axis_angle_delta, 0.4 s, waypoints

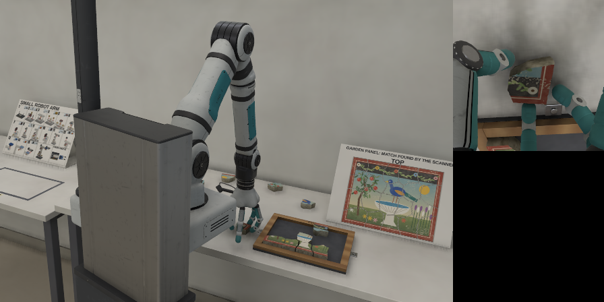R 434 42 22, 0 0 -100, 71 -70 0, 56, tips 0 -36 147, 113 -37 129, 21 29 147, -21 30 147, -112 -36 130. Base. Camera -648 -639 746, 77 55 -33, 59 -80 5

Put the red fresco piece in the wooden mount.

position: 0.0 0.0 0.0; gripper: 4.1; thumb: 0.0 0.9 0.0; index: 0.0 0.0 0.0; middle: -0.4 -0.6 0.0; ring: 0.5 -0.8 0.0; little: -0.2 -0.1 -0.2
base: 0.0 0.0 0.0
